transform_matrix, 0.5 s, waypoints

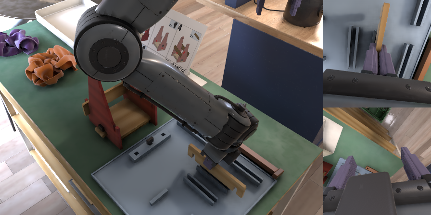R 461 58 1182, 0 0 -100, 0 -100 0, 94. L 58 261 932, 17 17 -97, 71 -70 0, 8. Base. Camera -437 374 1628, 71 3 -70, 4 -100 0
right matrix: 1.000 0.000 0.000 0.461 0.000 -1.000 0.000 0.058 0.000 0.000 -1.000 1.182; gripper: 0.094
left matrix: 0.680 0.713 0.170 0.058 0.693 -0.701 0.169 0.261 0.239 0.003 -0.971 0.932; gripper: 0.008
base: 0.000 0.000 0.000

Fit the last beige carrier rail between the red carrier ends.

left matrix: 0.938 0.234 0.257 0.111 0.200 -0.968 0.151 0.334 0.284 -0.090 -0.955 0.983; gripper: 0.000
